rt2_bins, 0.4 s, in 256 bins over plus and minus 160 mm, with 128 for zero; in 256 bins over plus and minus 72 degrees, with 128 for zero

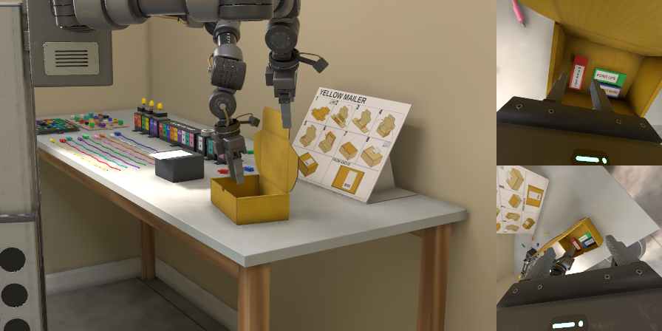R 536 -163 301, 17 41 -90, -26 -86 -44, 96. L 455 75 81, 19 3 -98, 17 -99 0, 44. Base. Camera 116 -1924 595, 18 96 -23, 98 -18 1

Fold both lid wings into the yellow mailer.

0 125 142 128 124 126 132 117 128 132 142 126 128 130 60 128 128 128
